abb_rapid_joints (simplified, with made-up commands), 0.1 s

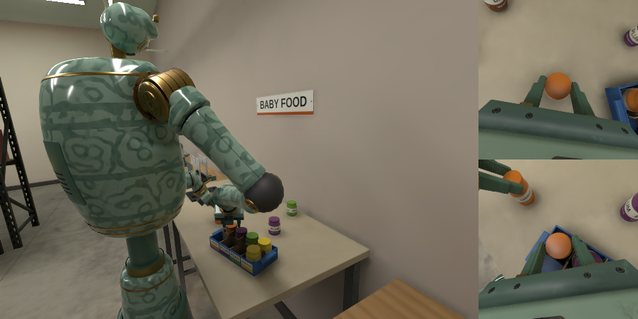R joints 23 42 -77 109 23 -53 -126, 323 -105 928, 43 38 -82, 65 -76 -1, 50. L joints 38 29 -89 95 23 -61 -99, 397 60 921, 52 -25 -82, -44 -90 0, 46. Torso joints 549. Base. Camera -264 -731 1388, 71 68 -21, 68 -73 -5
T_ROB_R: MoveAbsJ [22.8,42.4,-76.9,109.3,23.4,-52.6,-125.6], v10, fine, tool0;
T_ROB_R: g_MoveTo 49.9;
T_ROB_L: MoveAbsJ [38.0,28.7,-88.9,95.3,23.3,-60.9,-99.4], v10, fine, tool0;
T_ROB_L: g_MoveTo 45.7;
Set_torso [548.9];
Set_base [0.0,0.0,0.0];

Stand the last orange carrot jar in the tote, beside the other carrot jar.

T_ROB_R: MoveAbsJ [23.2,43.8,-75.5,113.6,25.7,-57.4,-122.8], v200, fine, tool0;
T_ROB_L: MoveAbsJ [40.5,30.6,-89.6,99.8,26.9,-62.3,-101.9], v200, fine, tool0;
T_ROB_L: g_MoveTo 35.6;
